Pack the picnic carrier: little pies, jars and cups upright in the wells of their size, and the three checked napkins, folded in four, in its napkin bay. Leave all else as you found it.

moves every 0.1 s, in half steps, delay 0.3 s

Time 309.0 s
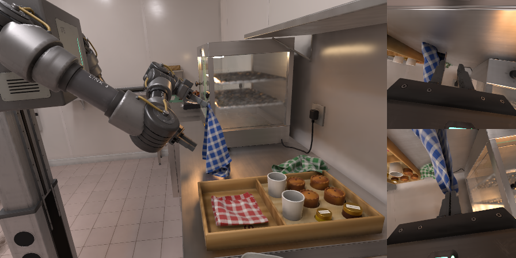C517 R509550478580558516481500598002e471545397 L495599488579559481523500597031e397569555

hold
hold
L500500500
hold
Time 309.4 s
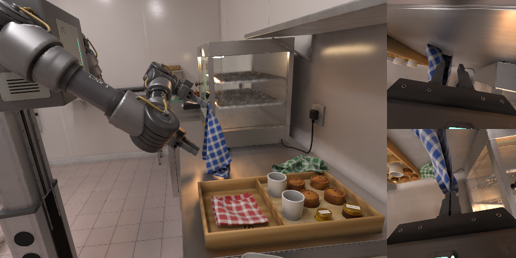C517 R509550478580558516481500598002e471545397 L498601483579559482522500598031e400571547

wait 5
L504504499
L510510497500500500497
L516514495
L521518494
L525520494500500500497
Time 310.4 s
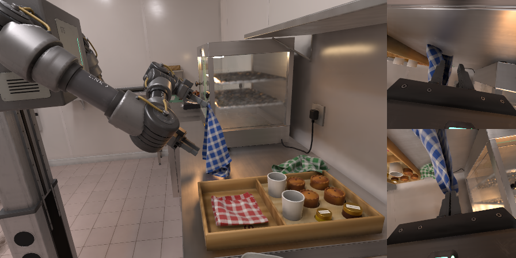C517 R509550478580558516481500598002e471545397 L498601483579559482522500598031e400571547

L525518494500500500496
L518514496
L511512498
L505508498
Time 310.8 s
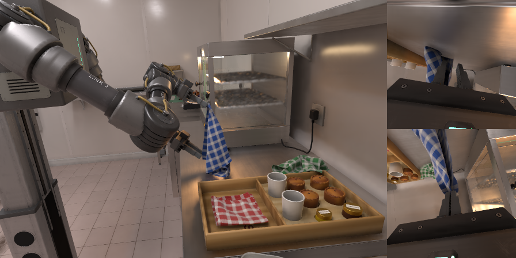C517 R509550478580558516481500598002e471545397 L502605482579559482522500598025e402571545

hold
hold
hold
L500500500500500500486
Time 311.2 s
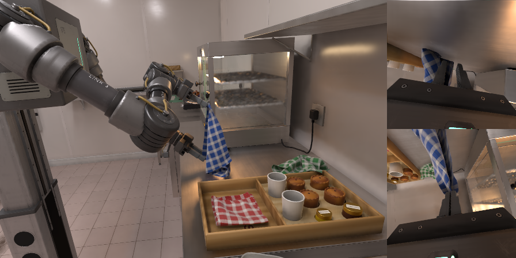C517 R509550478580558516481500598002e471545397 L505608481579559482522500598024e404571542

L502500501
hold
hold
L501500498500500500490
hold
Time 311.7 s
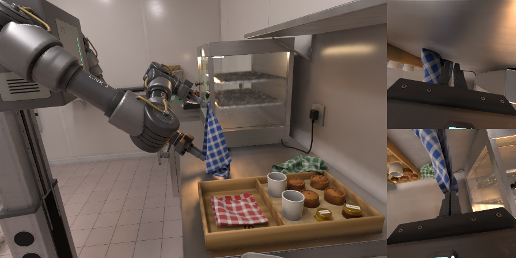C517 R509550478580558516481500598002e471545397 L505608481579559482522500598010e404571542

hold
L500500500
hold
hold
L500500500
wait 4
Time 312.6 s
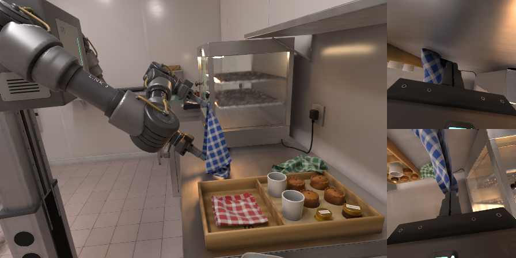C517 R509550478580558516481500598002e471545397 L505608481579559482522500598002e405571542

R501494490 L501488504507504498500
R505486480500502500500 L502472511514508496500
R507476467 L504454520523514495500e521480537
R510470457501504498500 L504442525529518495500e527472545
R512470453501504498500 L504438527531520496500e527470545
R512472453501504498500 L504438525532520494500e528470543
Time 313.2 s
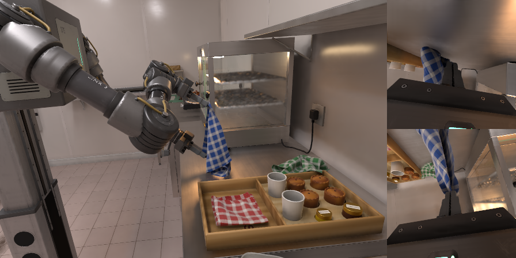C517 R509548475580558515481500598002e470546396 L506604482579558483526494596002e406570544

R511478455501504498500 L507440523532518494500
R511484461499504497500 L507444522534518495500
R510492465499504497500 L506448519534516495500
R509494467501504498500 L507448515534516495500
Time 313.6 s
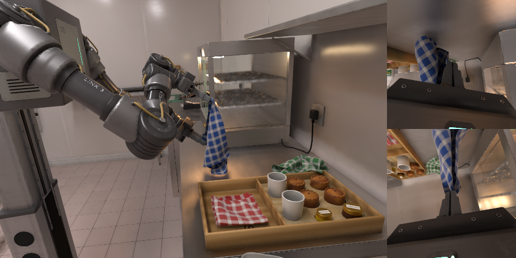C517 R511543467580558514483500599002e469547390 L506593487579559485536475590002e411564553

R508496469500504500500 L507448515533516496500
R508498469500504500500 L508448513533516496500
R508498471501504498500 L507448515534516495500
R508498471 L507448515534516495500
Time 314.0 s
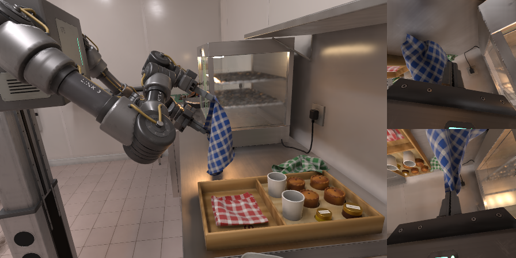C517 R513541459582556512485500599002e469548385 L508582491580559489545453576002e417558559

R508500471500504500500 L508448513535516497500
R507502473500504500500 L509448511535516497500
R504502476500504500500 L508446509532516498500
R503504478500504500500 L509440510530514498500
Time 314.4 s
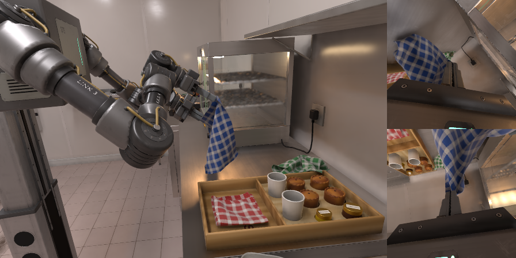C517 R515540452582556510488500599002e468548380 L510570494581558494551433554002e423553561

R503506480500504500500 L508444509530512500500
R502508482500504500500 L509440510532512500500
R503510484499504502500 L508444509531512502500
R503508484499504502500 L508444507530512500500
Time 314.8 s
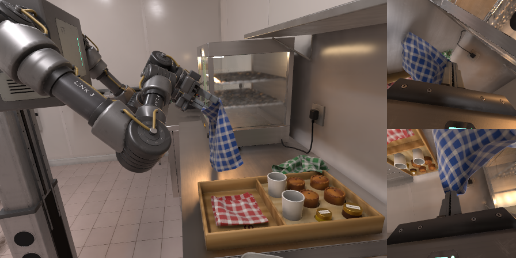C517 R516541447582556508491500600002e467549376 L511558496582557498555423532002e422560551

R503506486499504502500 L506452506523510500500
R501506492 L504466506517506499500e516496465
R499504496500502500500 L501482503
L501492503504502499500
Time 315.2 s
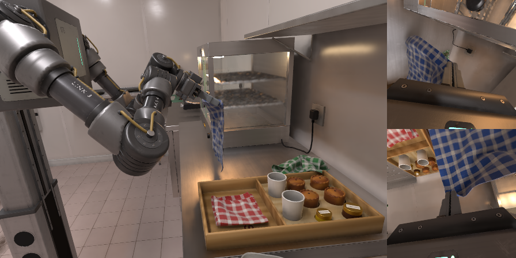C517 R517543444582557505493500600002e466549373 L513547498582558503557418509002e423564534

L500500500
hold
hold
hold
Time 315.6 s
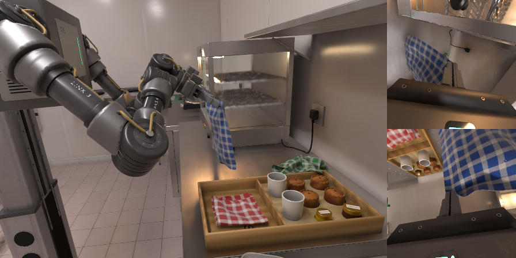C517 R517544443582557505494500600002e466549372 L514543499582557505557418504002e426564529

hold
hold
hold
hold
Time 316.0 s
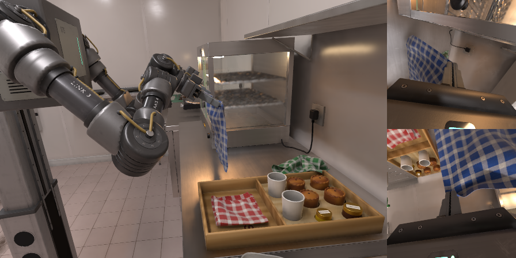C517 R517544443582557505494500600002e466549372 L514544499582557505557418503002e426564529

hold
hold
hold
hold
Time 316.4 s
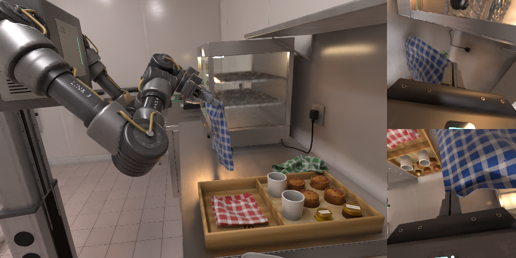C517 R517544443582557505494500600002e466549372 L514544499582557505557418503002e426564529

hold
hold
hold
hold
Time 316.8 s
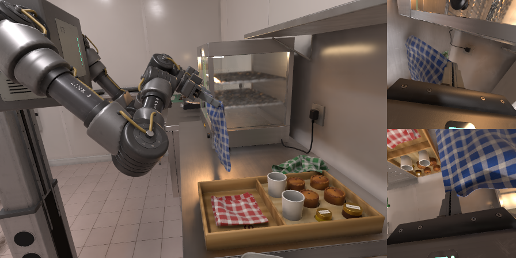C517 R517544443582557505494500600002e466549372 L514544499582557504557418503002e426564529

hold
hold
hold
hold
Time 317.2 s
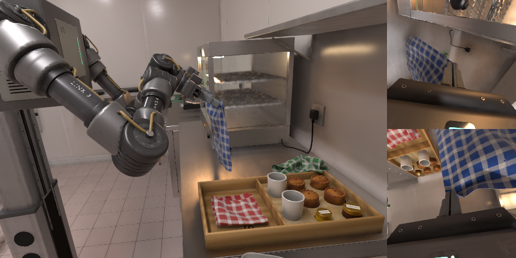C517 R517544443582557505494500600002e466549372 L514544499582557504557418503002e426564529

hold
hold
hold
hold
hold
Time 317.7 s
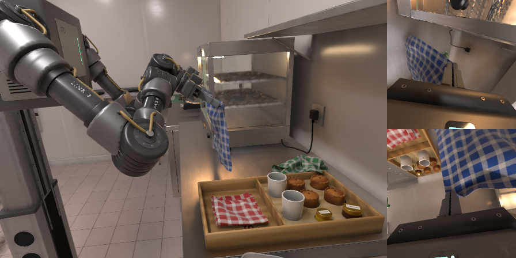C517 R517544443582557505494500600002e466549372 L514544499582557504557418503002e426564529

hold
R506510500499500502500 L506510502
R511522498 L512522502501500503500
R515536499501500504500 L515538505501500504500
R516548497500500506500 L513548505500500506500
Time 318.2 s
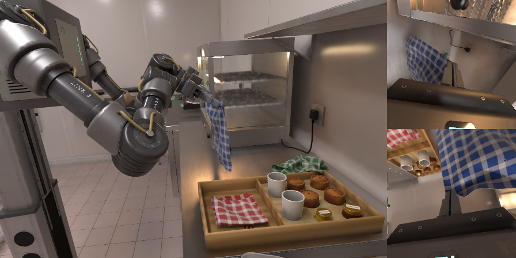C517 R517544443582557505494500600002e466549372 L514544499582557504557418503002e426564529

R499558497499500508500 L499556504499500508500
R478560497499500508500 L478560501499500508500
R461558497499500508500 L461558497499500508500
R453552497499500508500 L450554498499502508500
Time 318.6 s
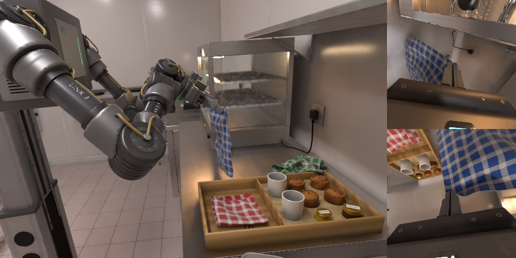C517 R520551443580560504494500600002e464550371 L516551499580560505559420503002e426562536

R448550497499500508500 L447552495499502508500
R446548497499500508500 L448550497499500508500
R446548497499500510500 L448548497499500508500
R446548497501500511500 L446550497499500508500
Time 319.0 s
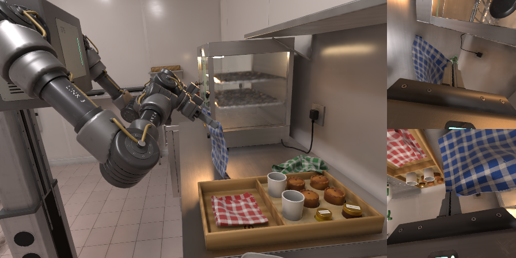C517 R513563442577564504494500600002e461553367 L510562499577564504564423504002e420565541

R446546496501500511500 L446546496500500506500
R446546497499500510500 L446546497500500506500
R444548498499500510500 L446546497499500508500
R444548498500500513500 L445548494499500508500
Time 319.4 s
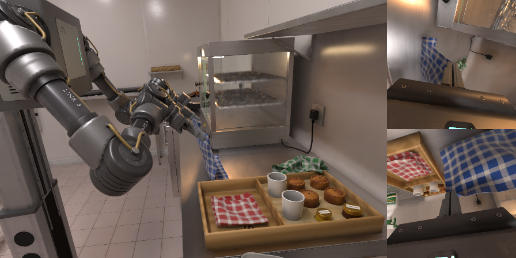C517 R504571442573568504494500600002e457555365 L500571499574568504568426504002e412567546

R444548496499500515500 L445550494499500508500
R444546496499500515500 L444548496499502508500
R446546497498500512500 L447550495499502508500
R448548497498500512500 L447550495499500508500
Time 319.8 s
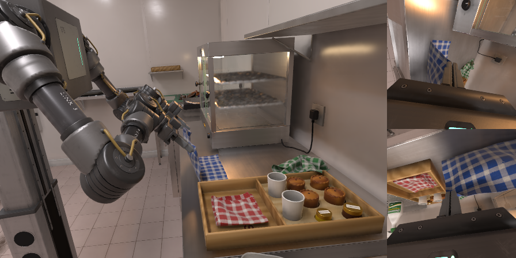C517 R491582441567574504494500600002e452558363 L488582498570571504571430505002e408565554

R451550496498500512500 L450550498500500506500
R451548496500502513500 L451550496499500508500
R455542495501500509500 L456544498501500509500
R459536497500500506500 L457540496
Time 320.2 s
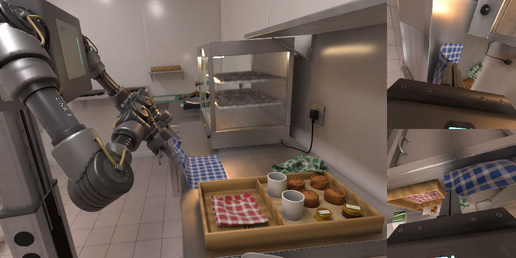C517 R480592440560580503494500600002e446562362 L477592497567575504574433504002e410560563

R467526497499500504500 L466528499501500504500
R477520500499500504500 L478520501
R487512500 L487514500499500504500
hold
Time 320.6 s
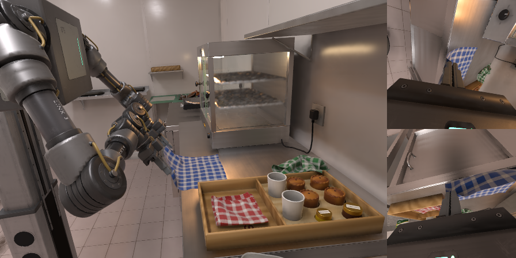C517 R471600440555584503494500600002e443564361 L468600497563578504578437505002e414555566

hold
hold
hold
hold
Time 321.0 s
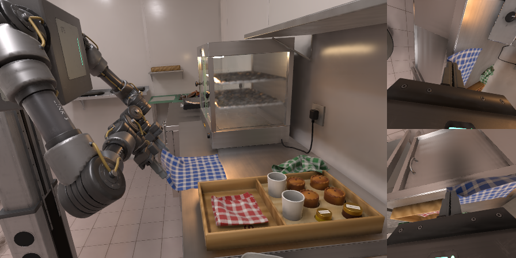C517 R467604440553585503494500600002e442564361 L464603497562579504579438505002e416554567

hold
hold
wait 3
R510490501 L512490502
R522480503501500503500 L525478502
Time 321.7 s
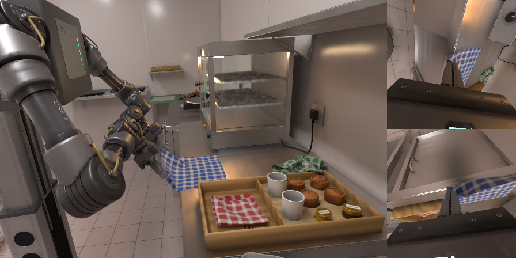C517 R467604440553585503494500600002e442564361 L464603497562579504579438505002e416554567

R534470505501500504500 L539464505
R544464508 L549452506
R554462510499500504500 L558454509502500501500
R558468509498500506500 L566458512504500501500
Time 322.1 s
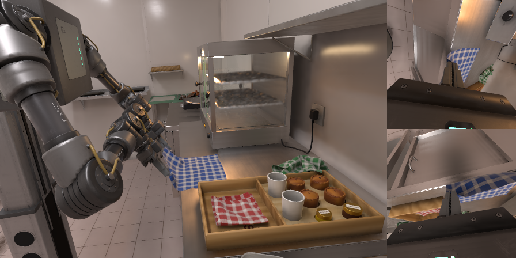C517 R470601440552585503494500600002e441565361 L468601497561579504579439505002e411558566

R563478509500502506500 L571472514505500504500
R567486508500502506500 L574482512506500506500
R566498510499500510500 L574496512508500509500
R564508511499500510500 L570506511509498511500
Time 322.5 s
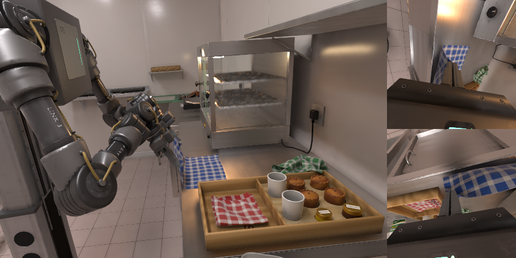C517 R481594442548587503494500600002e435569368 L479592499560580504580440504002e396571549

R558516509499500510500 L564516509509498511500
R554524508499500510500 L558526509509500510500
R551530507501500511500 L554532508509500510500
R548532508501500511500 L552534507509500510500
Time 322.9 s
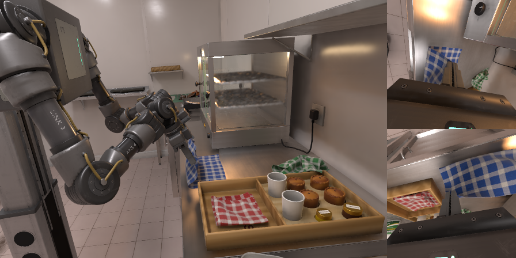C517 R493594443543590502494500600002e433572380 L492592501555583508583445502002e403574534

R542532508499500508500 L545534505508498509500
R536530506498500506500 L539534505508498509500
R531530502500500506500 L533534503506500508500
R527530503500500506500 L528532503506500508500
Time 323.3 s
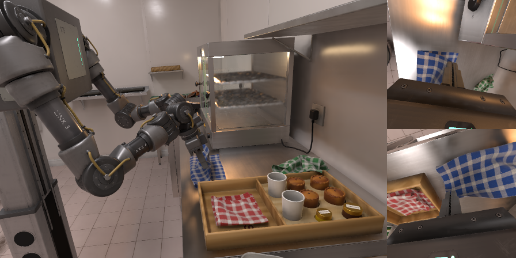C517 R505601445534594502494500600002e433573391 L505599503548586515588452498002e415569534

R525530502500500506500 L526532505506500506500
R524528504498500506500 L526530505504498506500
R520528503 L523530501502500505500
R516526501499500502500 L517528499501500504500
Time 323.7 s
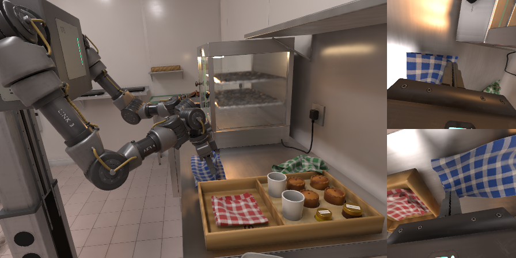C517 R511607446529596502494500600002e435572397 L512606504543588520590457497002e424564534

R513520500501500503500 L513520500
R508512501 L509514499
R504506499
hold
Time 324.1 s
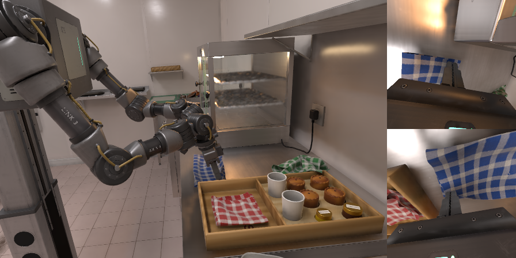C517 R515612446527596501494501600002e437570400 L516612504540589522592460497002e430560533

L499506502
hold
hold
hold
hold
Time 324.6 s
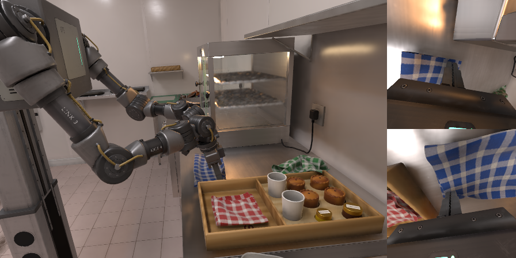C517 R516614446526596502494500600002e438570401 L518613504540589522591460497002e431559533

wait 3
R502502501 L508504501501500498500
R504502499 L514504503499502496500
L512506502499502496500
R503502499 L504506501
hold
hold
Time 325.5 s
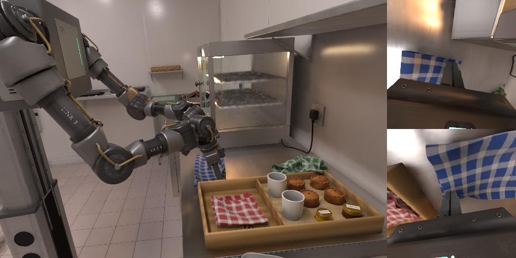C517 R516614446526596502494500600002e438570402 L519613504542588522591458496002e432559533

hold
R502502501500500500510 L504504501500500500510
R504502499500500500528 L510502501500500500519
R506502500 L516500503499500497500
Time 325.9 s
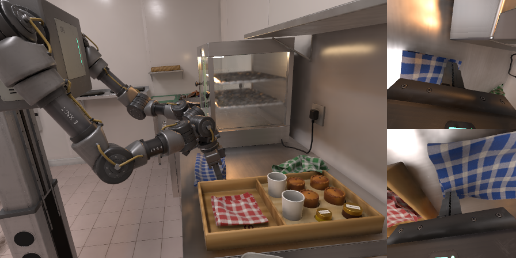C517 R516614446526596502494500600002e438570401 L520613504543588521590457496002e432558534

R506498500499502502528 L520498503499500496523
R504484499499500504500 L517484499498498495500
R498470499500500506506 L510474497494494494504
R494460500499500508500 L503462497490492492500
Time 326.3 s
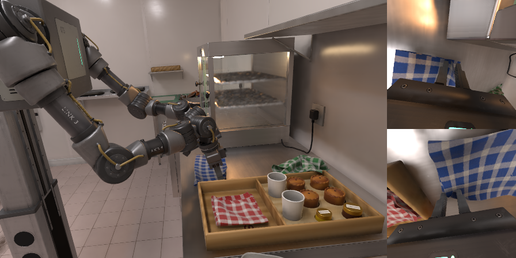C517 R517614446526596502494500600032e438570402 L522613505545587521589455496024e433558534

R491458501499500510500 L494458498486488491500
R492468499501500511500 L485462499482482492500
R490480499501500509503 L477468500478476490500
R490490499502500507500 L470472502475474492500
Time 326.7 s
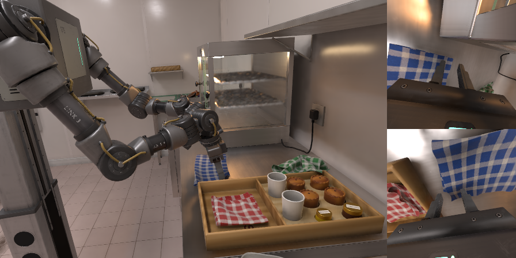C517 R517609445522597501494500600044e440568404 L524609504547586519587452501030e433557534

R489492501500500506500 L465472503475472492503
R487492500502500507500 L465472503475472494500
R490492499502500507503 L465474505475472494500
R490494499502500507500 L466474505473474491500
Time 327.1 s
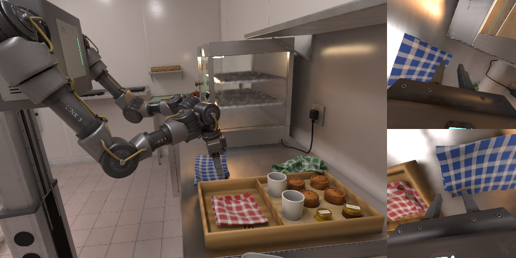C517 R515604445516599502494499600047e441568406 L520601504550585514583448522030e426563535

R490494499500500506500 L466476505473474491500
R490494499500500506500 L465478509475472492500
R492496499502500507500 L466480514475472494500
R494496500 L466482518477470494500
